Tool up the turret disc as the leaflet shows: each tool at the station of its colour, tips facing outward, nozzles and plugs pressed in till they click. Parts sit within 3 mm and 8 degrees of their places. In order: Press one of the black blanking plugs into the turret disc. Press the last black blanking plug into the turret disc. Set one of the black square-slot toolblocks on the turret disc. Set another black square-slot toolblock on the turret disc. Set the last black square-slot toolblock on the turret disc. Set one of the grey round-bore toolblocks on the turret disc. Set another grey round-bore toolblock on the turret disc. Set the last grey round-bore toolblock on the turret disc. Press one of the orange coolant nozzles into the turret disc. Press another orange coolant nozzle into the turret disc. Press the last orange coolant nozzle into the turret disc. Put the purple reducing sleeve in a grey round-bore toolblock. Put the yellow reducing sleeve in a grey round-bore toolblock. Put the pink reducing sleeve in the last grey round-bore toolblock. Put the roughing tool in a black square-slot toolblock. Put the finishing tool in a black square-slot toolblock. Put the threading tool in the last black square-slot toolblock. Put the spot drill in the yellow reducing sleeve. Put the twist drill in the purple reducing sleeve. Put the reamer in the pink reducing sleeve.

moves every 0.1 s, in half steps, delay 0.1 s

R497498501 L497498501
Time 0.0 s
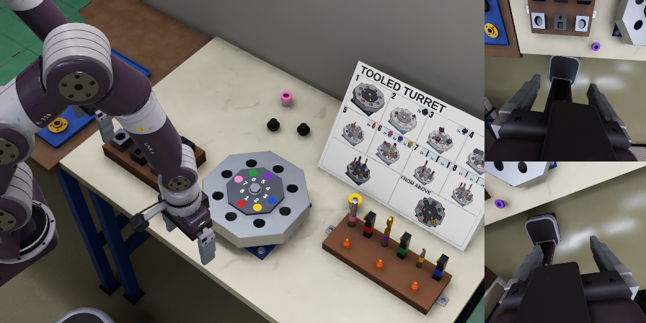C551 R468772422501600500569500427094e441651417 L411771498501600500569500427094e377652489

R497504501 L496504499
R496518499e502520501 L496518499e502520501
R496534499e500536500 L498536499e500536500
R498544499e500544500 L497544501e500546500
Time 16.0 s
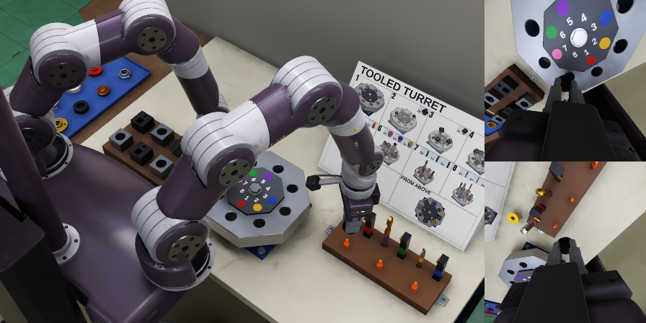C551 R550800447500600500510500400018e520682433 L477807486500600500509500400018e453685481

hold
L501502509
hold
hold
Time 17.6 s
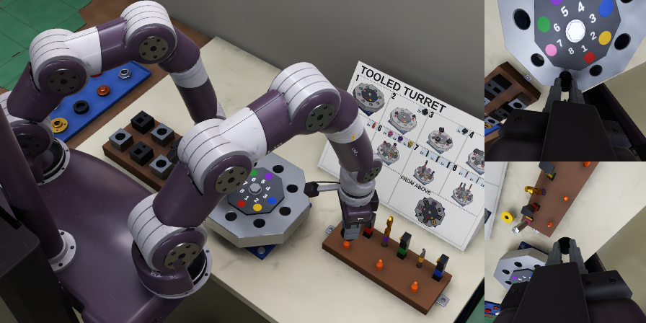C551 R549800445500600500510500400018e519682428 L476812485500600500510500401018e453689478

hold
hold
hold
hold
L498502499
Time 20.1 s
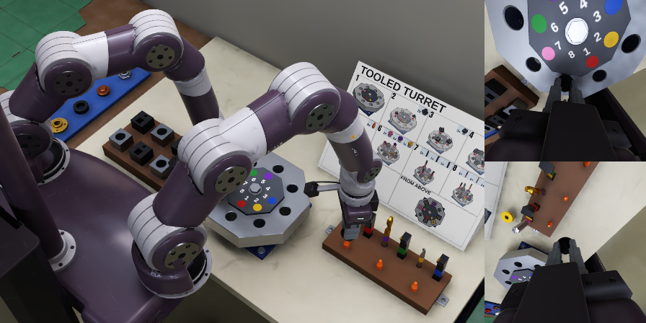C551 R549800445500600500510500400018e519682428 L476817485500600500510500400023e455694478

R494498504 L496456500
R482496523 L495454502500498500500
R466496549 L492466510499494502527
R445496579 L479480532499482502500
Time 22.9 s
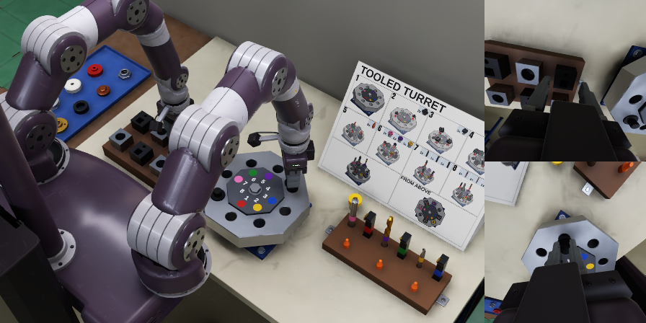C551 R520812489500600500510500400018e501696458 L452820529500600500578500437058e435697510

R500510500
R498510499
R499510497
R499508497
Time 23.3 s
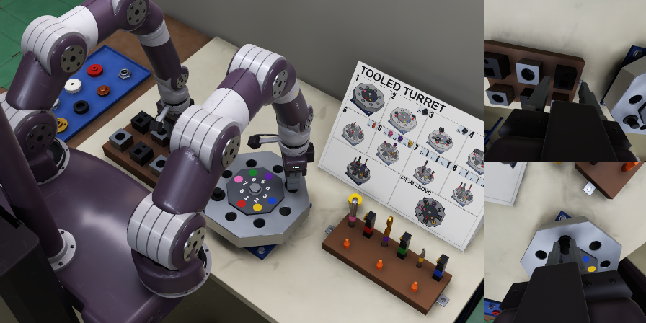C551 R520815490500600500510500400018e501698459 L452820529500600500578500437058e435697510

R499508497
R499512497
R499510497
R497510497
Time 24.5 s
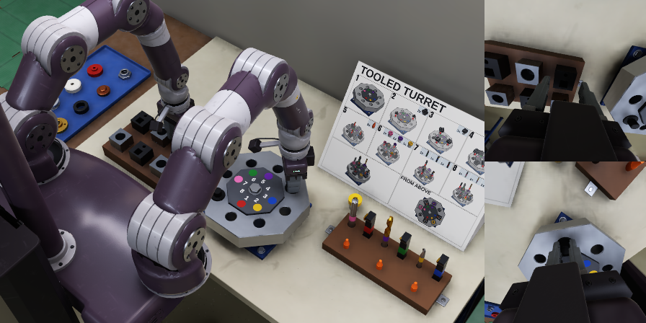C551 R521818490500600500510500400018e502700459 L452820529500600500578500437058e435697510

hold
R496498499 L498518499
L497536501
L497534501
L498524499
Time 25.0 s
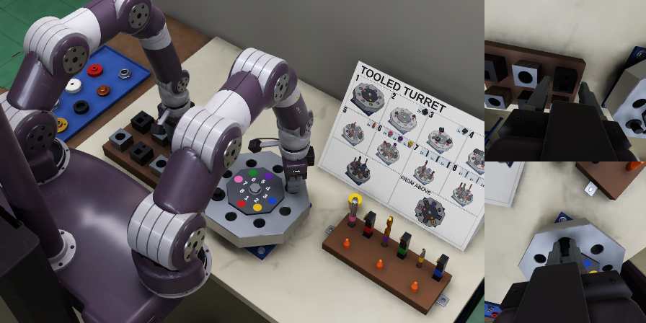C551 R521818490500600500510500400018e502700459 L452824529500600500577500437058e436700511

L496512499
R496498499500498500513 L496506499500500500474
hold
hold
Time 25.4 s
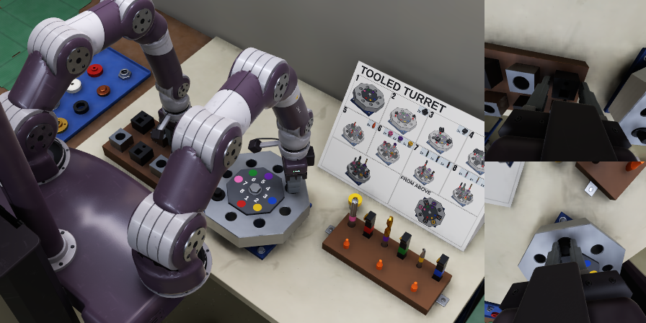C551 R521818490500600500510500401032e502700459 L451828529500600500578500437053e437704512

hold
R499494497 L500494500
R499474497 L500476500
R500448496 L499450497
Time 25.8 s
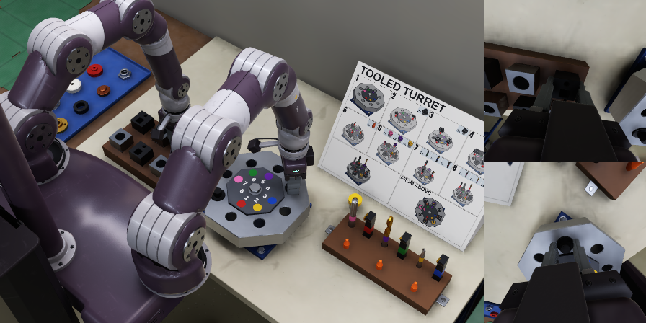C551 R520817490500600500511500401031e501700459 L451828529500600500578500437044e437704512

R503420482500496500500 L499426497
R508402462500490500500 L499414497
R518400438500480500500 L500422496
R524414417497472501500 L497442490
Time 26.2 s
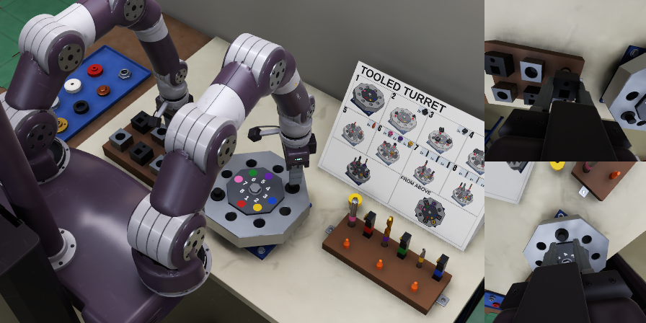C551 R521802486500600501514501401031e500686453 L451814529500600500578500437044e434692509

R529428400497468501500 L494464472
R533442390497464501500 L489482446
R536452383497462501500 L485488414
R535462378498460499500 L487488392
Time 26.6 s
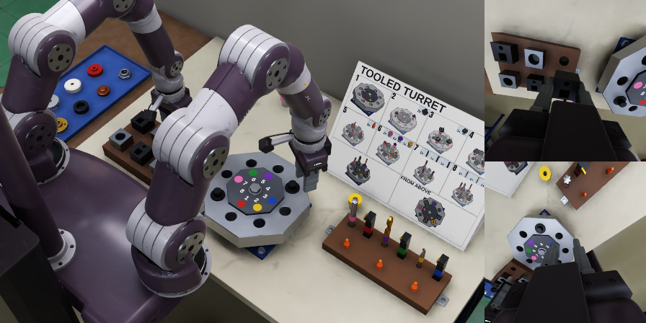C551 R528786466500600501537501407031e501671437 L450806523500600500578500437044e432684504

R534472376498460499500 L499490377
R534482376498460499500 L515492375
R536490383498462499500 L538494384
R533494395497466501500 L557494394500500500500
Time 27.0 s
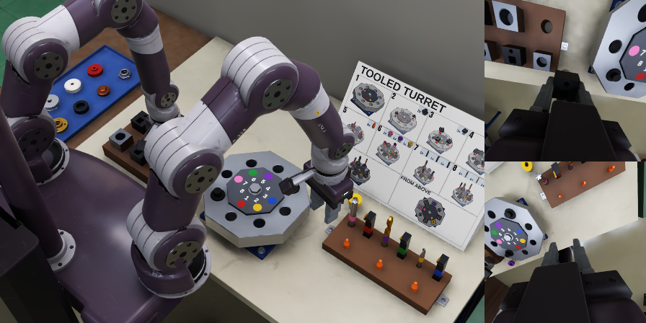C551 R535779440500600501562501422031e503663420 L450805498500600501578500437044e438679489

R523498421497474501500 L577494408
R513500447496482499500 L594496421
R504500474496490499500 L600498437
L596496454
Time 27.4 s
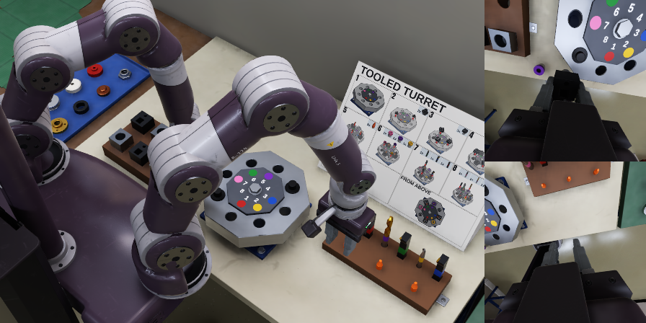C551 R541779423500600501577501436031e506663411 L467805477499600501578501437044e448680472

L576496470
L552496482
R496498499 L527496491
hold
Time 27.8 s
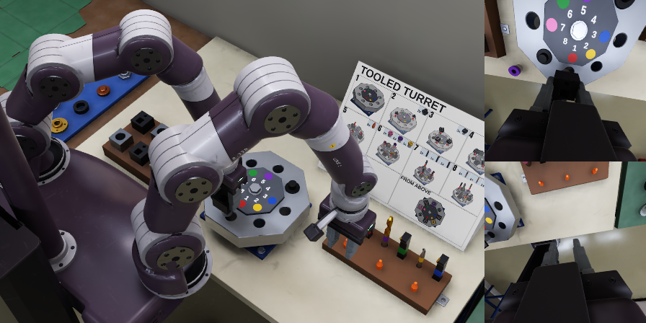C551 R541779422500600500578500437031e506663411 L483805470500600500578500437044e454684466

hold
hold
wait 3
R496498500
hold
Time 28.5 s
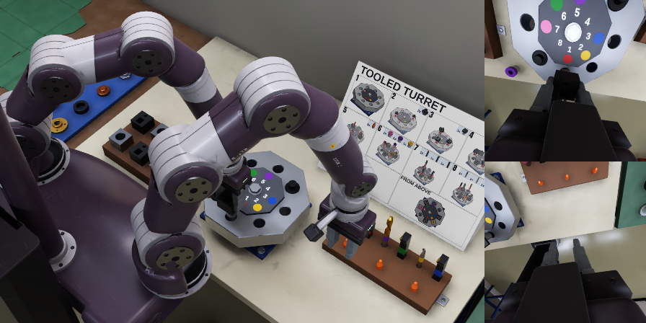C551 R541779422500600500578500437031e506663411 L485805469500600500578500437044e454685465

hold
hold
L496498499
L494502498
L494506500
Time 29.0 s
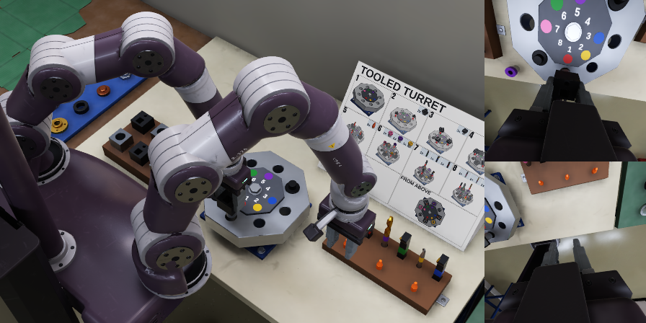C551 R541779422500600500578500437031e506663411 L484806469500600500578500437044e454685465

L496506500
L496506499
L498506499
L498506499
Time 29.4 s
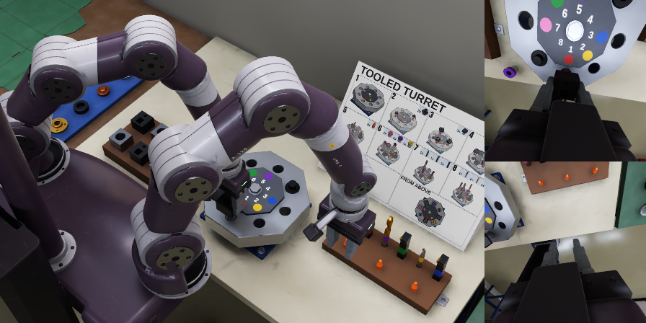C551 R541779422500600500578500437031e506663411 L484808469500600500578500437044e455687466

L497506501
L496506500
L496506499
L498506499
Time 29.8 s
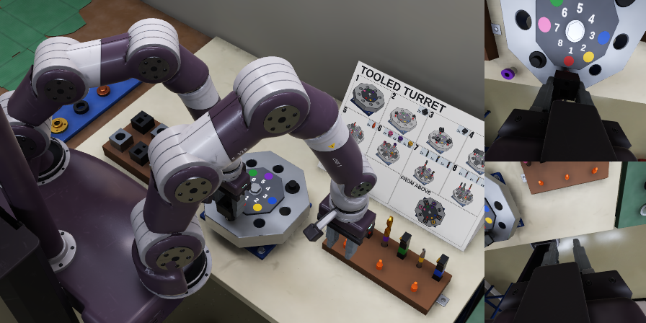C551 R541779422500600500578500437031e506663411 L484810469500600500578500437044e456689466

L498506499
L497506501
L496508500
L496506499
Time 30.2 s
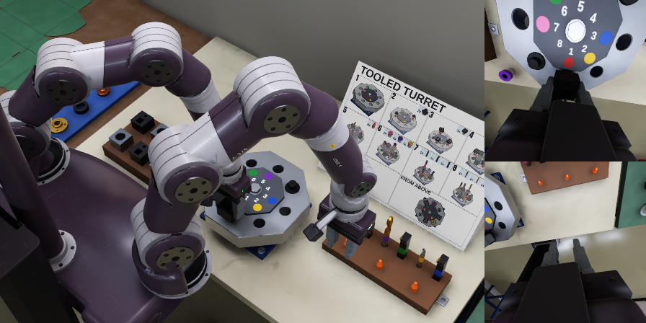C551 R541779422500600500578500437031e506663411 L484813469500600500578500437044e457691466

L498506499
L498506499
L496506500
L496506500
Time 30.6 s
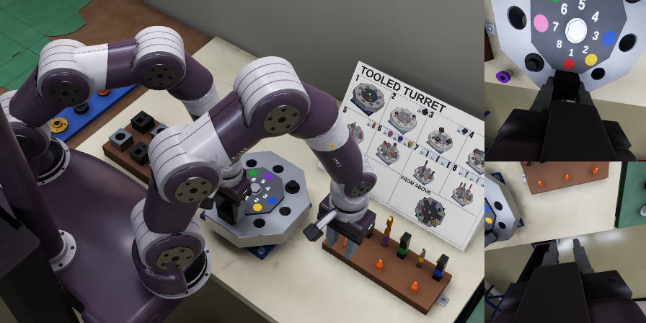C551 R541779422500600500578500437031e506663411 L484816469500600500578500437044e458693466

L498502499
hold
hold
L498496499
hold
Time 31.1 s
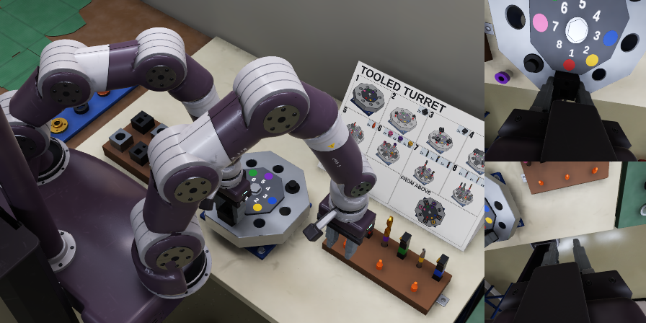C551 R541779422500600500578500437031e506663411 L484816469500600500578500437044e458694466

hold
hold
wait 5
L498500499500500500511
hold
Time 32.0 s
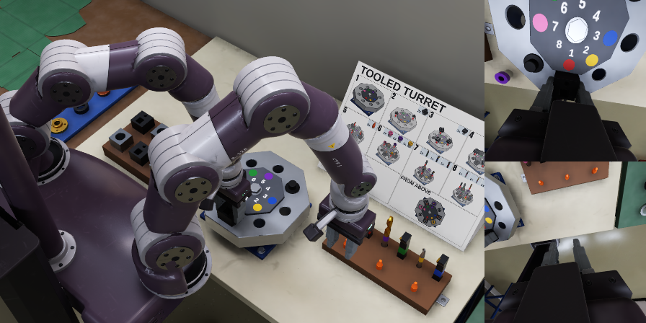C551 R541779422500600500578500437031e506663411 L484816469500600500578500437044e458694466

L496502500
L496500500
L496484500
L498460499
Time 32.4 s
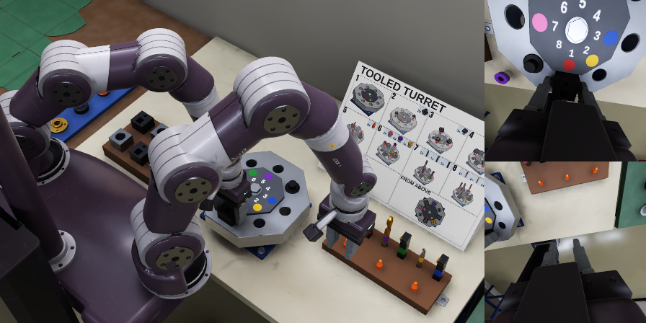C551 R541779422500600500578500437031e506663411 L484817469500600500578500437055e459694466

L497446501
L496448500
L482462512500500500503
L464482531
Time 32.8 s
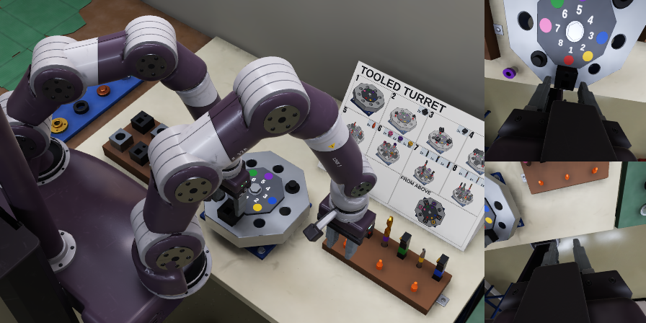C551 R541779422500600500578500437031e506663411 L484807469500600500578500437055e455686466

L440494554
L417498574
L403498586
L397500590
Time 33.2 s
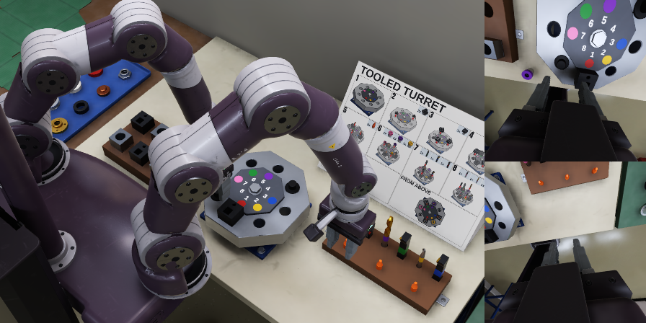C551 R541779422500600500578500437031e506663411 L472805480501600500578499437058e449682474

L397504590
L399508591
L399514591
L400520589
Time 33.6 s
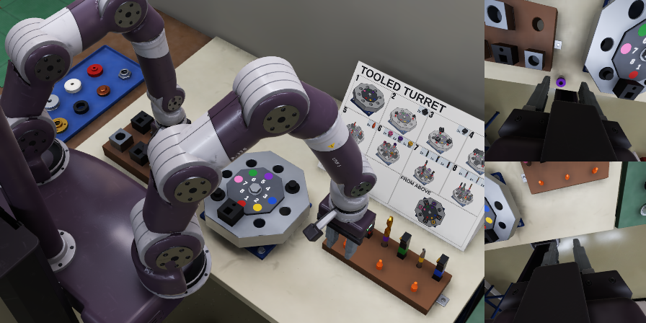C551 R541779422500600500578500437031e506663411 L451806501501600500577499437058e438680492

L403530588
Re502500501 L411540583500500500500e430542573
Re504500501 L430546567e439548555
L457544543e462544536
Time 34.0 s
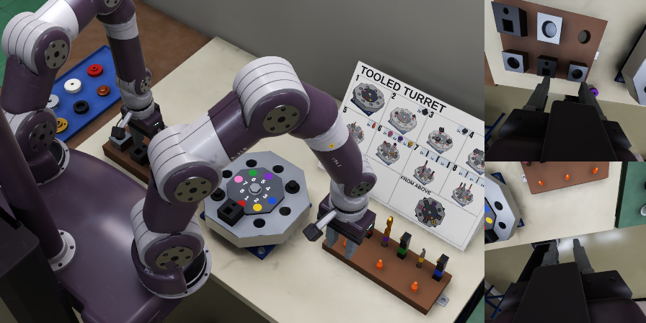C551 R541779422500600500578500437031e506663411 L430813519500600500577500437058e424687510

Re500502500 L477532521e481534520
hold
hold
hold
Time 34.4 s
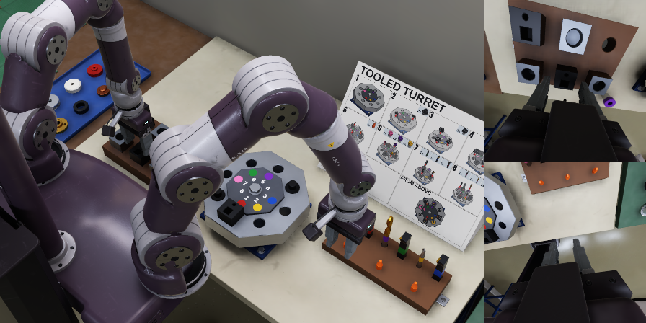C551 R541779422500600500578500437031e506663411 L424820525500600500578500437058e419693515

L498500499
hold
hold
L500520500
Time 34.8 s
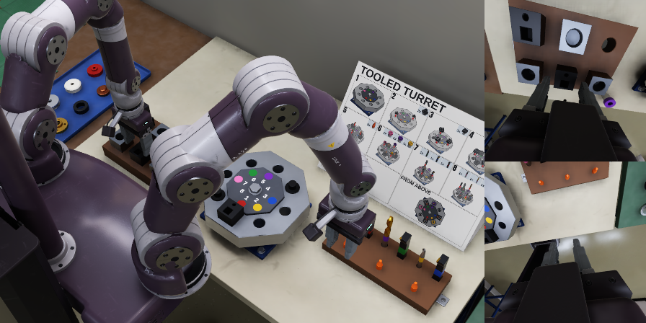C551 R541779422500600500578500437031e506663411 L424820525500600500578500437058e419693515

L499538502
Re502500501 L497536501e500536504
Re504500501 L498524499e497524497
L499512497
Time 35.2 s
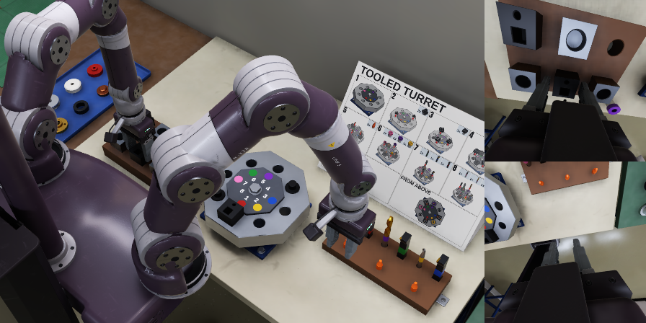C551 R541779422500600500578500437031e506663411 L424827526500600500577500437058e419700517

L499504497501500498474
hold
hold
hold
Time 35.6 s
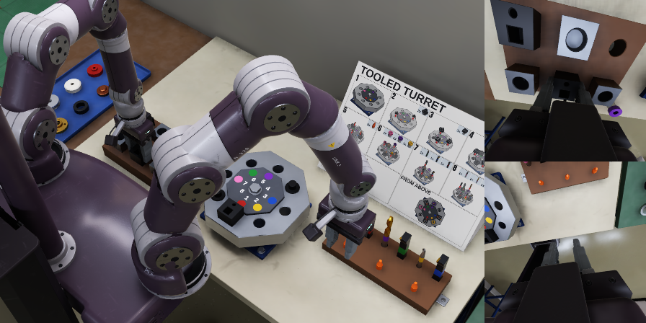C551 R541779422500600500578500437031e506662411 L424828525500600500577500437044e419701516

L498496499
Re502500501 L498476499e498478499
Re501500503 L498450499e499452497
L500428500
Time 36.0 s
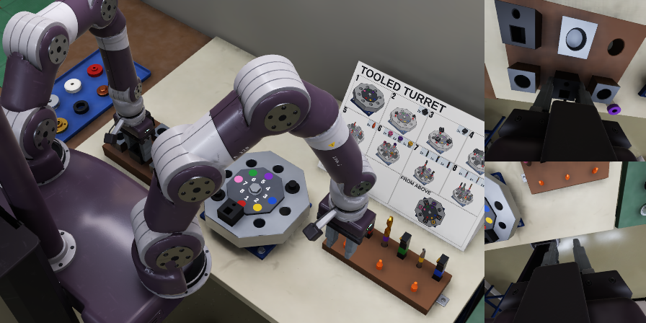C551 R541779422500600500578500437031e506662411 L424825526500600500578500437044e419700516

L498416499
L499422497500502500500
L503440497500506500500
L521460495500522500500
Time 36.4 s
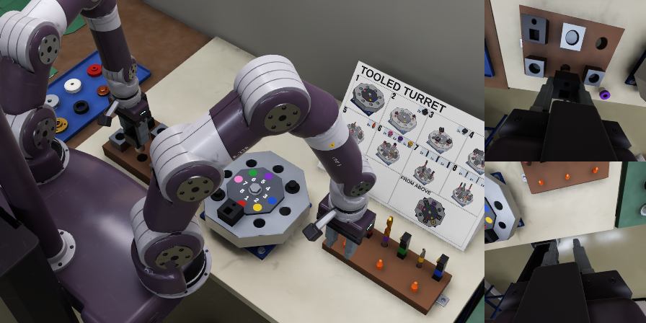C551 R541779422500600500578500437031e507662411 L424809525501600501577500436044e417685511

L544476492500542500500
L569488484500562500500
L585492480500580500500
L593494477500588500500
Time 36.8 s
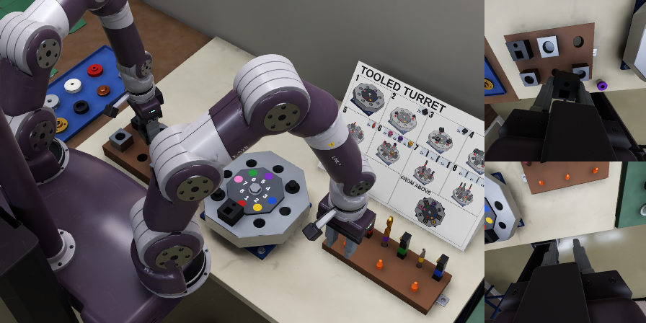C551 R541779422500600500578500437031e507662411 L436805523500600500548500413044e422681506

L597494478501592498500
L595496477501592498500
L597496478499592497500
L595496477499592497500
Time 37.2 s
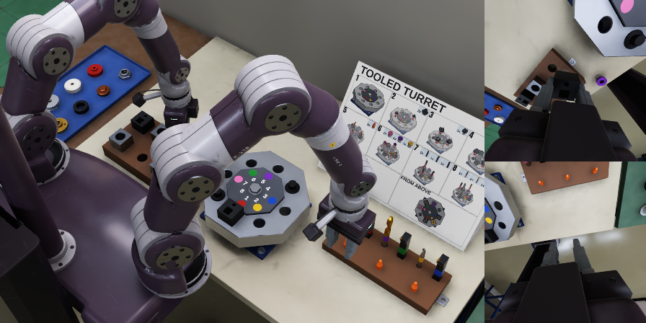C551 R541779422500600500578500437031e506662411 L457805518499600500482500402044e434683500

L597496478501592498500
L597496478501592498500
L597494478499592497500
L594494481499588497500
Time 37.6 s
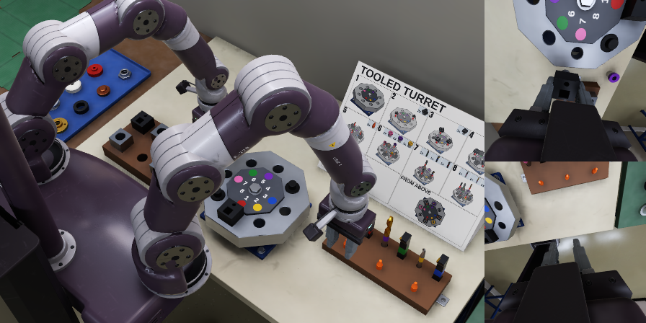C551 R541779422500600500578500437031e506662411 L478805513499600500423499436044e445688494

L585496482501580496500
L566498485501562496500
L545496490499542497500
L521496495499522497500
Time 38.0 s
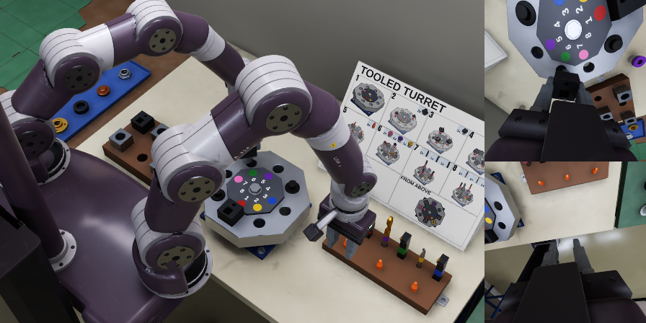C551 R541779422500600500578500437031e506662411 L495805510500600500401500484044e453695489

hold
hold
hold
hold
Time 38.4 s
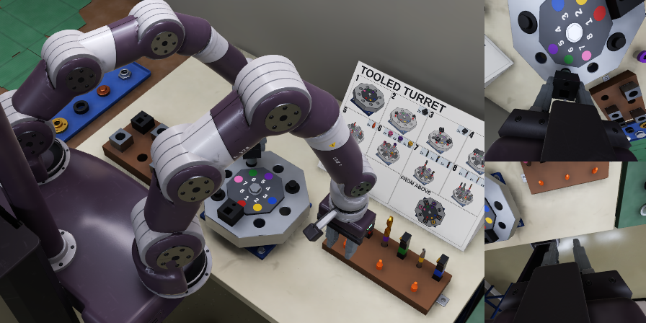C551 R541779422500600500578500437031e506662411 L496805509501600500401501490044e454696489

L498498499
L496504499
L496506500
L496506500
L496506499
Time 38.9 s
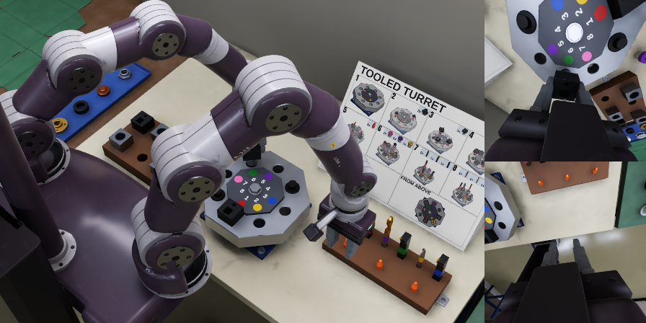C551 R541779422500600500578500437031e506662411 L496807509501600500401501490044e454697489

L496506499
L498506499500502500500
L498510499
L498506499
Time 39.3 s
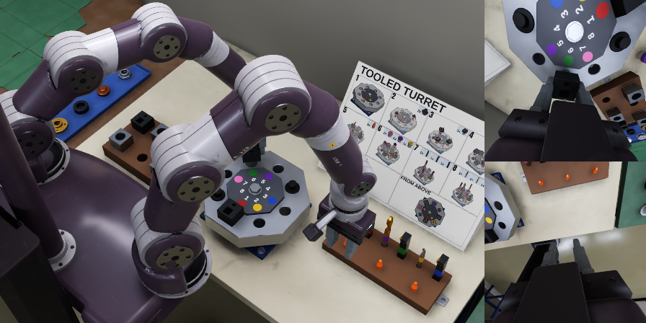C551 R541779422500600500578500437031e506662411 L496809510500600501400500490044e455699489

L496506499
L496506499
L498506499
L498504499
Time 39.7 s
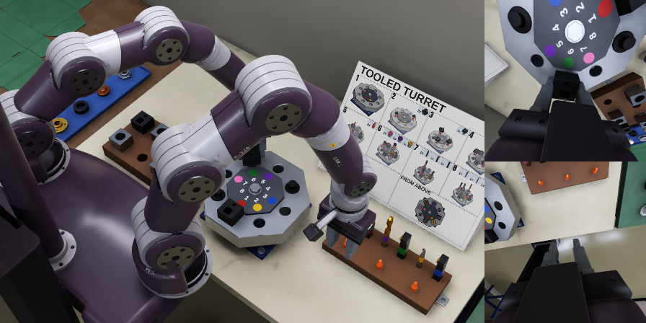C551 R541779422500600500578500437031e506662411 L496812510500600501400500490044e456701490

L498506499
L498506499
L498506499
L496506499
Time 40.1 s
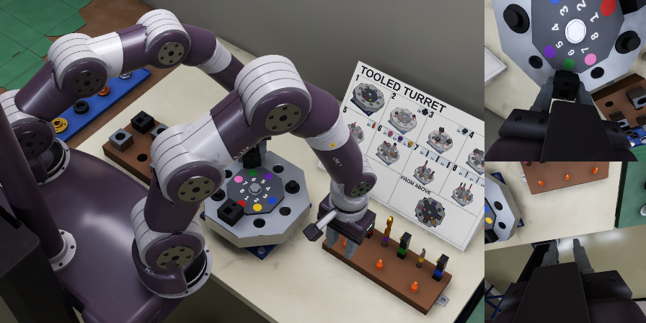C551 R541779422500600500578500437031e506662411 L496814510500600500400500490044e456703490

L496506499
L498502499
L498498499
hold
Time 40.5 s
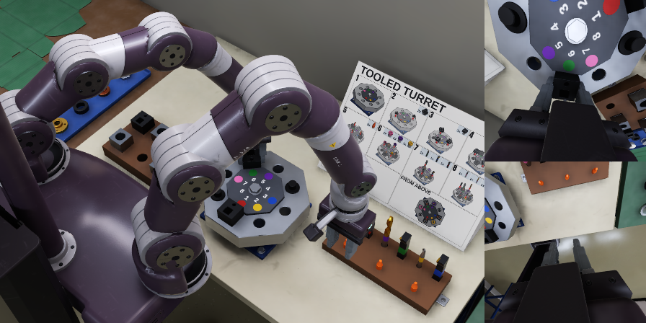C551 R541779422500600500578500437031e506662411 L496816510500600500400500490044e457705490

hold
L498500499500500500511
L498496499
L496472499
L496448499
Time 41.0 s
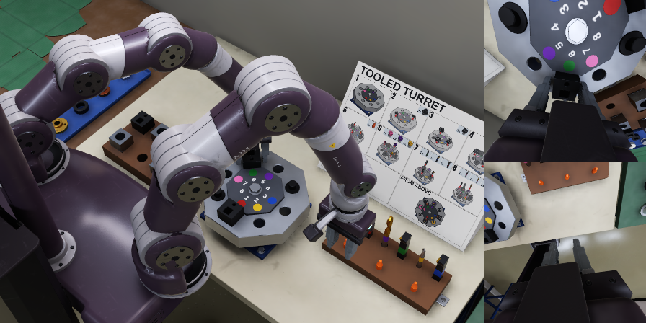C551 R541779422500600500578500437031e507662411 L496816510500600501400500490055e457705490

L494446500
L488454504500496500503
L465474518500490500500
L438490536497482501500
